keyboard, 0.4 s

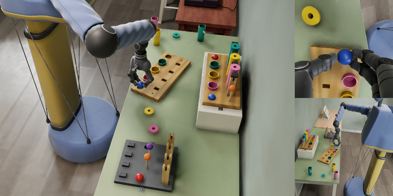R -26 1255 1385, 1 100 0, -87 1 50, 28, tips 0 -25 177, 15 26 178, -15 25 178. Base. Camera 1353, 0 70 71, 100 -1 0

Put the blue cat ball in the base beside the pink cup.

> a3 f16 w37 e1 x14 thumb 0 -4 1 index 0 3 0 middle 0 2 0
